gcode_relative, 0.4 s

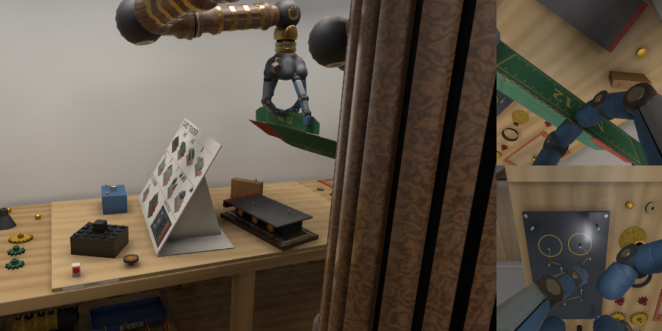R 656 -199 198, 0 1 -100, 91 -41 0, 15, tips 0 0 179, 34 0 132, 0 34 132, -34 0 132. L 631 145 311, 1 -6 -100, -40 91 -6, 0, tips 0 8 161, 116 1 177, 0 -8 162, -116 0 177. Base. Camera -605 331 479, 97 -7 -25, -6 -100 5

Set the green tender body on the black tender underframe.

T2 G91 G1 X-75.5 Y44.2 Z0.4 A4.7 B2.1 C3.2 S0.3
